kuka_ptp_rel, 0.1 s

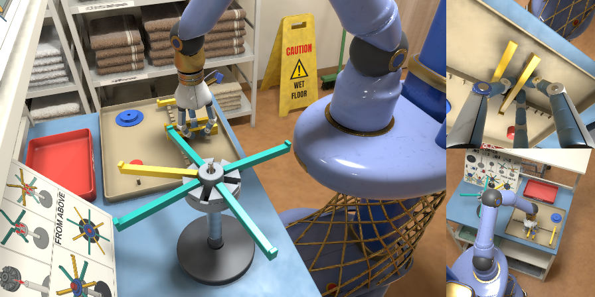R joints -9 35 -39 118 35 39 -142, 427 -155 33, 0 0 -100, 3 100 0, 17, tips 0 -18 147, 13 8 147, -14 9 147. Torso joints 500. Base. Camera 574 536 585, -23 -72 -66, -95 32 -2

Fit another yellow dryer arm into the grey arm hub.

PTP_REL {A1 -0.11, A2 -0.14, A3 -0.11, A4 0.01, A5 -0.14, A6 0.11, A7 0.13}
GRIP(0.0)
SET_thumb({thumb_x 0.0, thumb_y 4.2, thumb_z -2.0})
SET_index({index_x -3.7, index_y -2.5, index_z -2.0})
SET_middle({middle_x 4.4, middle_y -3.0, middle_z -2.3})
